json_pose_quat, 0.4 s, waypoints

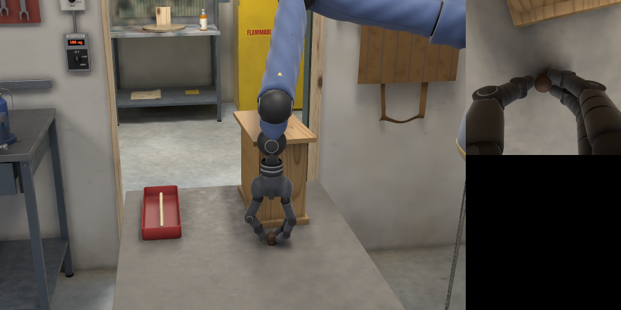R 684 28 32, -1 1 -100, -100 0 1, 21, tips 0 -25 177, 15 16 178, -15 21 178. Base. Camera 668 1509 797, 8 -94 -34, -100 -8 -1
{"arm": {"position": [0.684, 0.028, 0.032], "rotation": [0.002, 0.706, -0.708, -0.006], "gripper": 0.021, "thumb": [0.000, -0.025, 0.177], "index": [0.015, 0.016, 0.178], "middle": [-0.015, 0.021, 0.178]}, "base": [0.000, 0.000, 0.000]}

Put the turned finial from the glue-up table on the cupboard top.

{"arm": {"position": [0.684, 0.028, 0.038], "rotation": [0.003, 0.705, -0.709, -0.006], "gripper": 0.005, "thumb": [0.000, -0.016, 0.174], "index": [0.015, 0.012, 0.176], "middle": [-0.015, 0.015, 0.176]}}
